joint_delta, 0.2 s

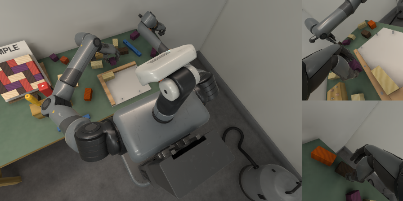R joints 40 26 -18 63 -4 -98 91, 668 -401 70, 1 -3 -100, 14 -99 3, 45, tips 17 16 123, 26 78 125, 6 78 125, -13 40 67. L joints 52 33 -45 91 85 -72 -41, 568 -14 107, 1 -4 -100, 6 100 -4, 31, tips 17 -23 124, 26 -71 125, 6 -71 124, -13 -41 58. Torso joints 664. Base. Camera -43 147 905, 30 -28 -91, -49 -87 10

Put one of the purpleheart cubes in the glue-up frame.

R500500500501500500500501t500500500i500500500m500500500 L426577520645487508563485t501488498i499506499m500506498r500499499 B500500500
